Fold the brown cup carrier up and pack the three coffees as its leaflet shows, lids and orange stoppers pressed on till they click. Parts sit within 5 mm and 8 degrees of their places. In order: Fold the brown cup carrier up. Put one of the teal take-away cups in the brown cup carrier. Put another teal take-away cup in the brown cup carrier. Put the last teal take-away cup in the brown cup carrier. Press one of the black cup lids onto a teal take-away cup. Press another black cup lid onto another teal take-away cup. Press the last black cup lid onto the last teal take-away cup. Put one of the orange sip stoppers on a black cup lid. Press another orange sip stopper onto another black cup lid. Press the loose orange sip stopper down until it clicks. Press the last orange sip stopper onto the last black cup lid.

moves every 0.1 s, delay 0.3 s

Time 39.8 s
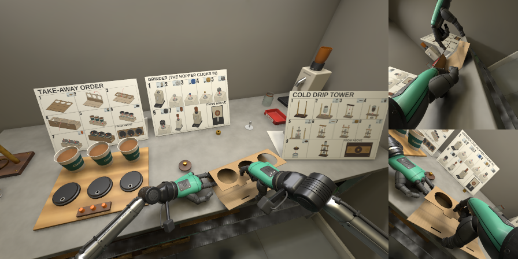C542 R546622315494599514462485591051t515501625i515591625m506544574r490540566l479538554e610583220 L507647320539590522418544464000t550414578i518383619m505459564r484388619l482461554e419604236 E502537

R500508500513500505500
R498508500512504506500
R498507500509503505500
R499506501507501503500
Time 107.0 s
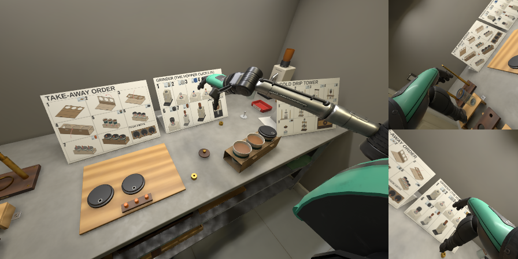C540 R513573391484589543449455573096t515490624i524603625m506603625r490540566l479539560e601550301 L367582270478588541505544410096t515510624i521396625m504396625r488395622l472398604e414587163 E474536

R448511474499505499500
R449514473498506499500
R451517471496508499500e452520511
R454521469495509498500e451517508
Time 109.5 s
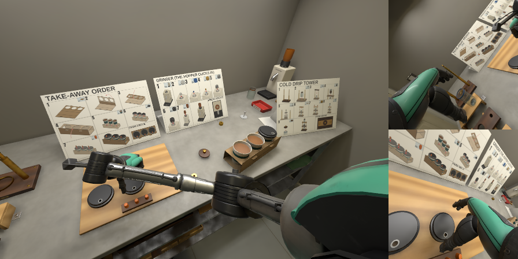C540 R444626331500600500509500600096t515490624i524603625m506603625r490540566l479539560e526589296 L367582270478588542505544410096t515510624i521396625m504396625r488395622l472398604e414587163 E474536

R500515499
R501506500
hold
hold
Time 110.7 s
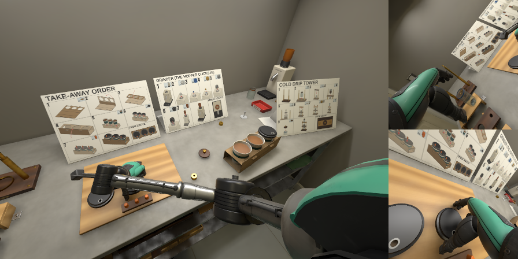C540 R444637331500600501509499600096t515488623i524606624m506606625r490540566l479539560e527592294 L367582270478588542505544410096t515510624i521396625m504396625r488395622l472398604e414587163 E474536

hold
R500502500
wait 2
Rt500509501i500492501m500496500
Rt500515502i500486502m500490500
Rt500514501i500486501m500488500
Rt500507500i500495500m500487500
Rt501503501i499500500m500498501
Rt501514501i499492501m500497501r500500498l500500498
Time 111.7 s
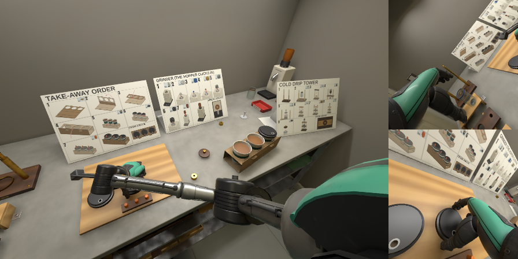C540 R444637331500600501509499600088t515496624i524596626m506603625r490540566l479539560e527591294 L367582270478588542505544410096t515510624i521396625m504396625r488395622l472398604e414587163 E474536

Rt501526501i499485502m500493501r500500497
Rt501532499i499482501m500488500r500500497l501500497
R501498502i499482501r500500497
R503486506501498499500t502531498i498480500m500487500r500500497l501501497
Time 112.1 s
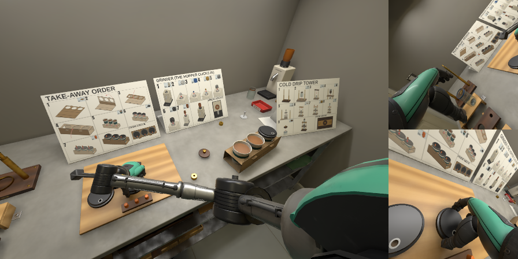C540 R444637331500600501509499600083t515499624i524596625m506598625r490540565l479539559e527591294 L367582270478588542505544410096t515510624i521396625m504396625r488395622l472398604e414587163 E474536

R505471513504495499500r500500497e509492514
R510462523509492500500r500500497l500500498e517489520
R515460532512489500500r500501497l500500498e525488522
R519462537513488500500e531488522
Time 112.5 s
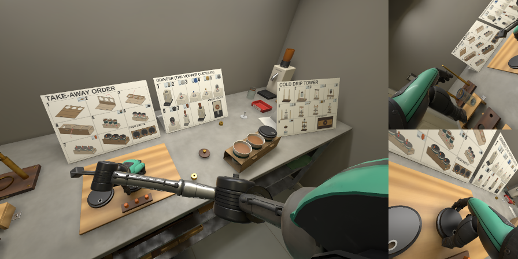C540 R444633333500600502507498600081t514501625i524596625m506597625r490540561l479540556e527591294 L367582270478588542505544410096t515510624i521396625m504396625r488395622l472398604e414587162 E474536

R522463537513488500500t503531498r500501498l500501498e535487520
R525465537513488501500e539486517
R528466537512488502500e543485514
R531469536511489502500r499501499l500501499e545485512
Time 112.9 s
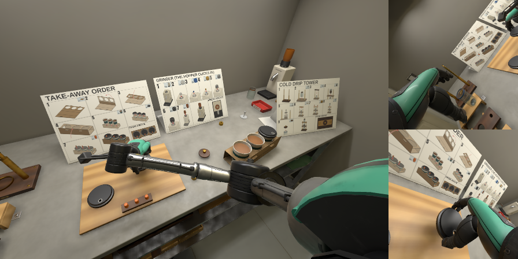C540 R451617346499598519492481598081t514501624i524595625m506597625r490541558l479540553e537586303 L367582270478588542505544410096t515510624i521396625m504396625r488395622l472398604e414587163 E474536

R534470535510490502500e546484508
R537472534509491502500e547483504
R540473533508491503500i498480501r500501499l500500499e548480501
R542477531507492503500e548479497
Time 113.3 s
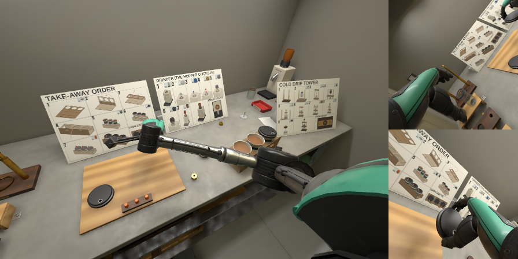C540 R462603362493594535477465591081t515501624i524596625m506597625r490542557l478542552e554580309 L367582270478588542505544410096t515510624i521396625m504396625r488395622l472398604e414587163 E474536

R545478530506494502500e547477494
R548481527504495502500
R551485524502496501500
R553488521
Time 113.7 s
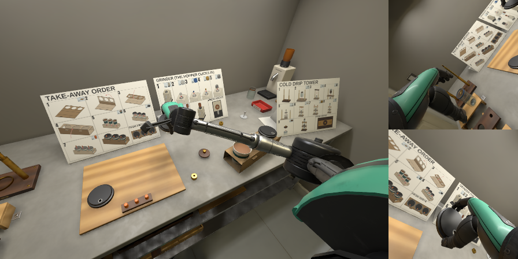C540 R479593375485589544467454583081t515501624i524596625m506597625r490543556l478542551e574573309 L367582270478588542505544410096t515510624i521396625m504396625r488395622l472398604e414587163 E474536

R554491518499499500500
R556496513496501499500
R557500509494503498500t501531498
R557504505493505498500
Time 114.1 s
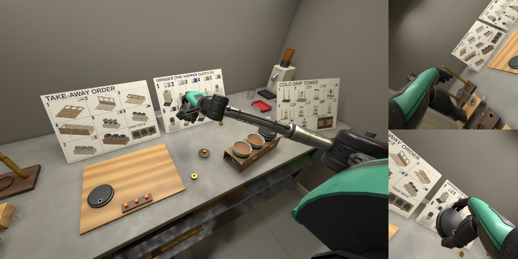C540 R499587385482587545464451580081t515501624i524596625m506597625r490543556l478542551e591562305 L367582270478588542505544410096t515510624i521396625m504396625r488395622l472398604e414587162 E474536

R556506502492506497500
R556510499490507497500
R555512497489507497500
R555515495489508497500
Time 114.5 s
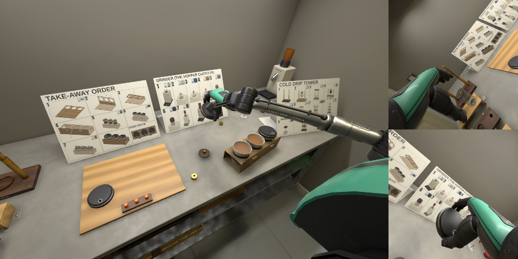C540 R523588388486591539467459585081t515501624i524596625m506597625r490543556l478542551e604550297 L367582270478588542505544410096t515510624i521396625m504396625r488395622l472398604e414587163 E474536

R553516494488509497500
R553519492487509497500
R552520491487509497500
R550521490487510498500
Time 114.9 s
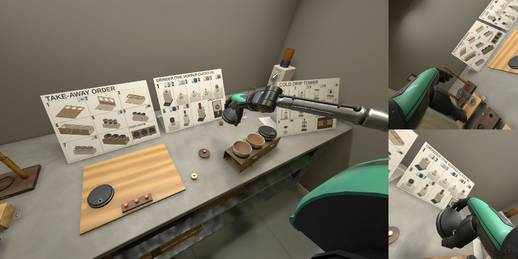C540 R546594386494596526475474593081t515501624i524596625m506597625r490543556l478542551e611538290 L367582270478588542505544410096t515510624i521396625m504396625r488395622l472398604e414587163 E474536

R543521490488509498500
R532519492491507499500
R521515495494504499500
R510508498497502499500
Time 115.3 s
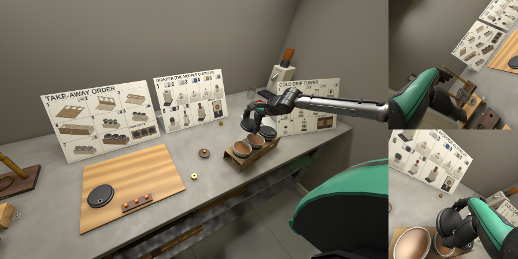C540 R567602382499600508488492599081t515501624i524596625m506597625r490543556l478542551e614531285 L367582270478588542505544410096t515510624i521396625m504396625r488395622l472398604e414587163 E474536

R503503499
R500500500
hold
hold
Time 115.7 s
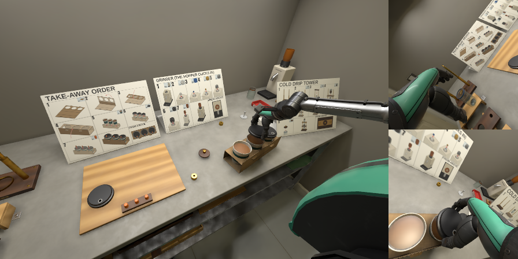C540 R574608379500600500492500600081t515501624i524596625m506597625r490543556l478542551e614530284 L367582270478588542505544410096t515510624i521396625m504396625r488395622l472398604e414587162 E474536

R499507499
R499514498
R499520497
R499520498
R499519499
R500515500
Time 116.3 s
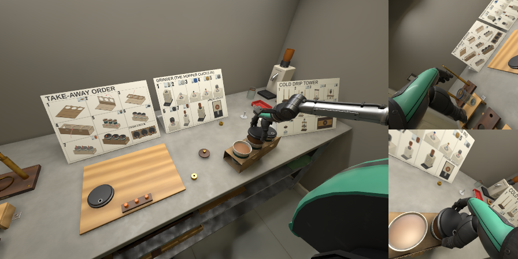C540 R574610379500600500492500600081t515501624i524596625m506597625r490543556l478542551e614531285 L367582270478588542505544410096t515510624i521396625m504396625r488395622l472398604e414587163 E474536

R500509499
hold
hold
R500503500
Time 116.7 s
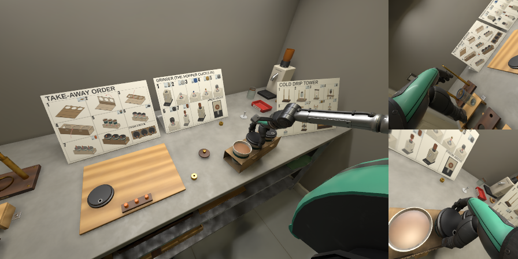C540 R574618379500600500492500600081t514501624i524596625m506597625r490543556l478542551e613534286 L367582270478588542505544410096t515510624i521396625m504396625r488395622l472398604e414587163 E474536

R500503500499500500500t501523500i499484501m501491500
R500502500t500508501i500495501m500497500
Rt500499500i500501500m500501500
R500500500t500499500i500501500m500501500
R500497499t500499500i500502500m500502500
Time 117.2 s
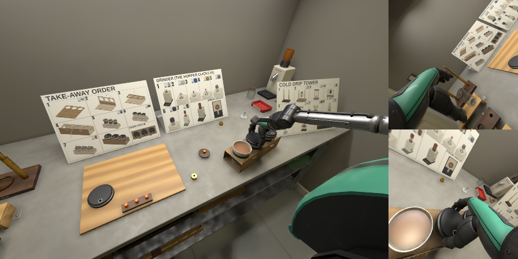C540 R574618379500600501493499600081t514500624i524596625m506597625r490543556l478542551e613534287 L367582270478588542505544410096t515510624i521396625m504396625r488395622l472398604e414587163 E474536

R500490500t500499500i500502500m500502500
R500486500t501494500i500505500m500506500r500499502l500499501
R499488500i499503500m500504500r500497503
R499494499t501497500m500501500r500498506l501498505
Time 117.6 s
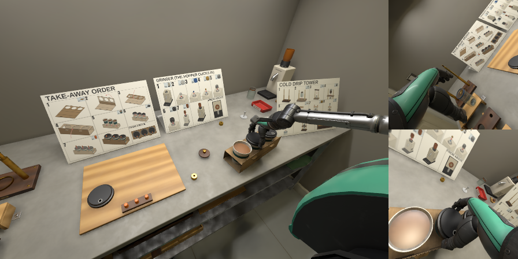C540 R574618378500600500493500600086t514498624i524598625m506599625r490543556l478542551e613534286 L367582270478588542505544410096t515510624i521396625m504396625r488395622l472398604e414587162 E474536

Rm500498500r500499504l501499504
Rr500500503
Rr500500502l501499504
Rr500500502l501499504
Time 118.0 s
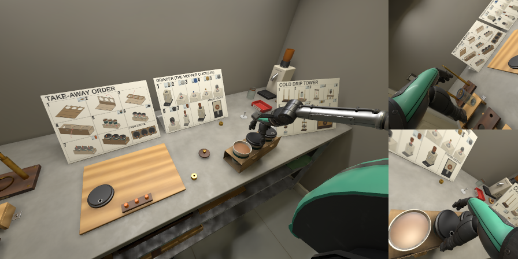C540 R574614379500600500493500600096t515492624i524602625m506603625r490540559l478540553e613532285 L367582270478588542505544410096t515510624i521396625m504396625r488395622l472398604e414587163 E474536

R501499500t500503500i500496500m500497500r500500504
R502499501t500509500i500490500m500491500
R503498502t500512500i500487500m500488500
Rt500511500i500488500m500488500
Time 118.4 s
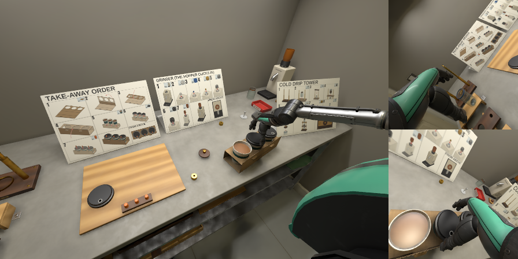C540 R574614378500600500493500600094t515493624i523602625m506601625r490540563l479539558e613532285 L367582270478588542505544410096t515510624i521396625m504396625r488395622l472398604e414587163 E474536

Rt500511500i500487500m500488500
R500500500t500502500i500499500m500499500
R500501500t501512500i500495500m500495500r500500499l500500499
Rt500501500i500498500m500498500r500501500l500500501
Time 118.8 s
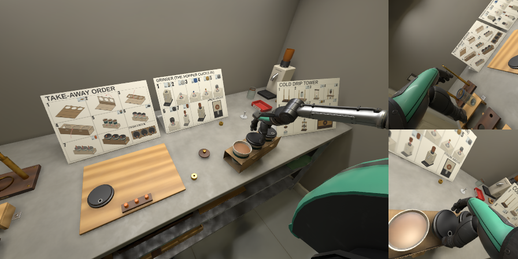C540 R575613379500600500493500600069t515505625i523588625m506589625r490540566l479539559e613532285 L367582270478588542505544410096t515510624i521396625m504396625r488395622l472398604e414587163 E474536

R500501500t500503500i500495500m500495500r500501500
R500504500t500504499i500497500r500500501l500501500
R500508499t501520497i499491499m500491498r500500498l500501498
R500512499t500502500i500499500m500499500r500499500l501500500
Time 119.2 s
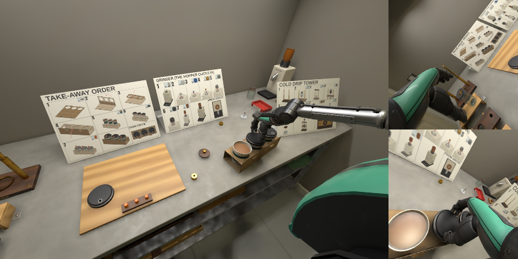C540 R575614379500600500493500600053t515514625i523581625m506582625r490540566l479539559e613532285 L367582270478588542505544410096t515510624i521396625m504396625r488395622l472398604e414587163 E474536

R500516499t500505500i500495500m500497500r500500498l501500499
R501517499t500504500i500497500m500498500r500500497l500500497
Rt500503500i500498500m500498500l500500497
Rt501501500i501499500r500500497l500500498
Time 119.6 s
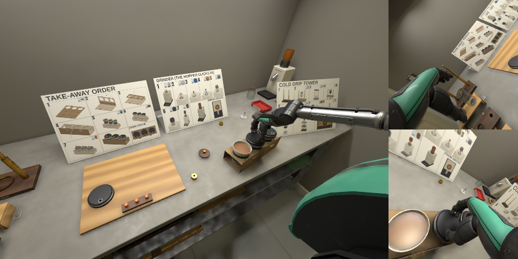C540 R575614380500600501493499600041t515521624i523576625m506576624r490540565l479539559e613533286 L367582270478588542505544410096t515510624i521396625m504396625r488395622l472398604e414587163 E474536

Rt501499500i501500500m500501500r500501497l500501498
R501514499t501498500m500502500r500501498
R501502499t500497501r500501500l501500500
R501490499i500501500r500500502l501499502
R500488500
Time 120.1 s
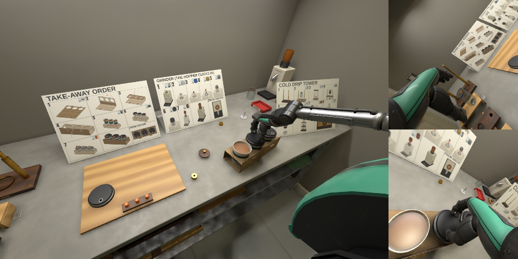C540 R575615380500600501493499600040t515520623i523576625m506575625r490541561l479540555e614533287 L367582270478588542506544410096t515510624i521396625m504396625r488395622l472398604e414587163 E474536

R500490499t500497500i500501500m500502500r500499505l500499504
R499497498r500499503
Rl500500502
R500500501t500497500i500503500m500502500r500500501
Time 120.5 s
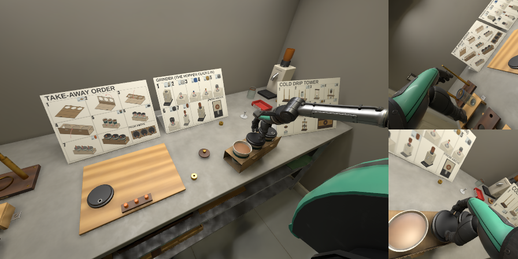C540 R575612379500600500493500600045t515517624i523577625m506577625r490541562l479539556e613531284 L367582270478588541505544410096t515510624i521396625m504396625r488395622l472398604e414587162 E474536

R500496501t500492500i500509500m500508500
R498492501t500487500i500513500m500513500
R487486501503498501500t500484500i500516500m500516500
R474483503506496502500t500483500i500513501m500517501
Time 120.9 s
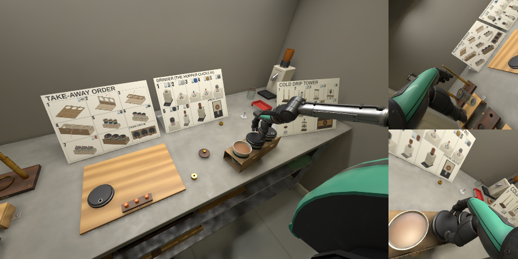C540 R575611379500600500493500600049t515515624i524578625m506579625r490540565l479539559e614531285 L367582270478588542505544410096t515510624i521396625m504396625r488395622l472398604e414587163 E474536

R459483504509494503500i500511500
R449486504510493504500m500506500
R444488503511492504500
R444489502511492504500i500501500
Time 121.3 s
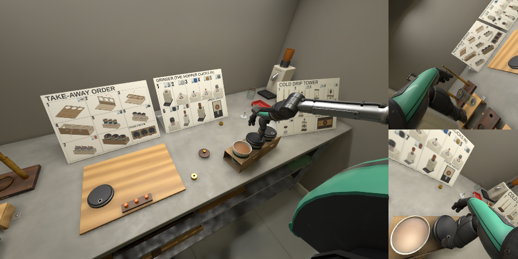C540 R569606380499600504490496599086t515496625i524597626m506597625r490540566l479539559e614530285 L367582270478588542505544410096t515510624i521396625m504396625r488395622l472398604e414587163 E474536

R443490501510493505500
R443492499509493505500
R443493498508493504500e487524516
R443494497508494504500e484525517
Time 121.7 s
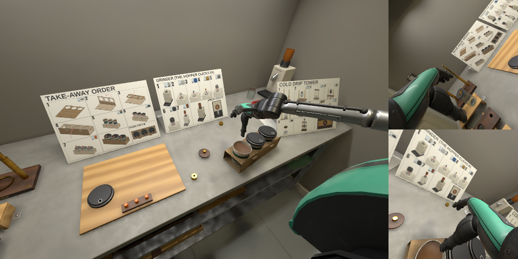C540 R547601382493598519480480596096t515491624i524603625m506603625r490540566l479539559e612537288 L367582270478588542505544410096t515510624i521396625m504396625r488395622l472398604e414587162 E474536

R442495496508494504500
R443498494507494504500
R443497492506494504500
R444498491505495504500
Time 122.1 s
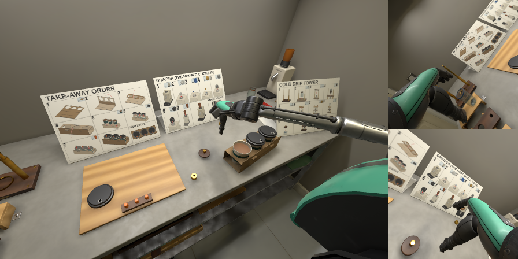C540 R524597382484594529473468591096t515491624i524603625m506603625r490540566l479539559e606547295 L367582270478588542505544410096t515510624i521396625m504396625r488395622l472398604e414587163 E474536

R444499490505496503500
R444501488504496503500
R443501486503496502500
R444502485503496502500e460521512
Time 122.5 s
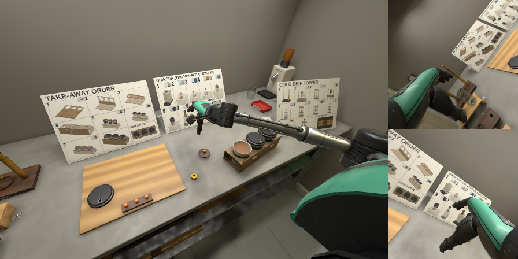C540 R500596379477591536468458585096t515491624i524603625m506603625r490540566l479539559e596560302 L367582270478588542505544410096t515510624i521396625m504396625r488395622l472398604e414587162 E474536

R444503484503496501500e459518510
R445504482502497501500e457518507
R446505479e455517505
R448508476499499500500
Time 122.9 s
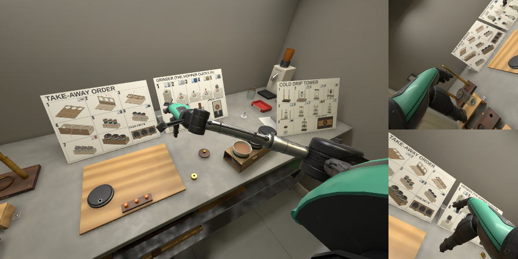C540 R476596374472588538465453581096t515491624i524603625m506603625r490540566l479539559e580571307 L367582270478588541505544410096t515510624i521396625m504396625r488395622l472398604e414587162 E474536

R450510472497500498500
R454513468495501496500
R458516464493503495500e453508495
R462519461492504494500e453506493
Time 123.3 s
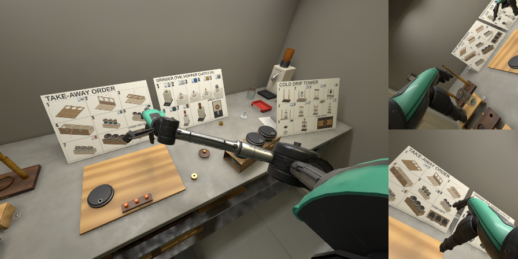C540 R454598366470587538463452580096t515491624i524603625m506603625r490540566l479539559e562578310 L367582270478588541505544410096t515510624i521396625m504396625r488395622l472398604e414587162 E474536

R465520459490505493500e453505489
R468522458489506492500e453505485
R470523457488506492500e454503481
R473526456487506491500e456502478
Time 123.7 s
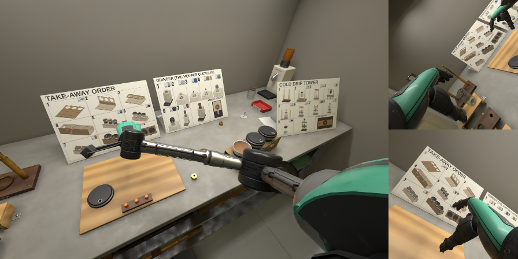C540 R436605351477592531463463585096t515491624i524603625m506603625r490540566l479539559e542581308 L367582270478588541505544410096t515510624i521396625m504396625r488395622l472398604e414587163 E474536

R476526457486507492500e459499478
R480526461487507493500e464493484
R486522470490505495500e474489492
R491517481494503496500e484489498
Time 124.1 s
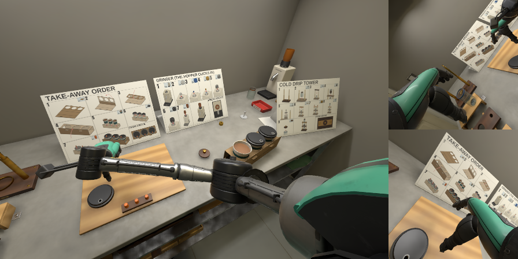C540 R424615333491598516467482593096t515491624i524603625m506603625r490540566l479539559e523583301 L367582270478588542505544410096t515510624i521396625m504396625r488395622l472398604e414587163 E474536

R496510491496502498500e492492501
R499504497e497495503
Re500497502
hold
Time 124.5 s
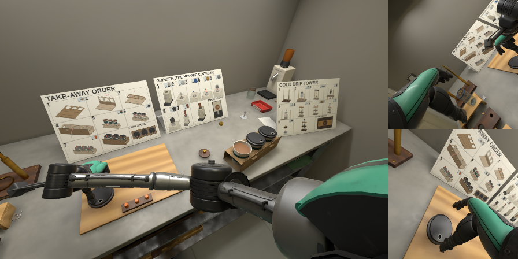C540 R418625320500600502473498596096t515491624i524603625m506603625r490540566l479539559e511580296 L367582270478588542505544410096t515510624i521396625m504396625r488395622l472398604e414587163 E474536

hold
hold
R501511500t500497499i500503499m500503500e501499502
R502522500e501498503
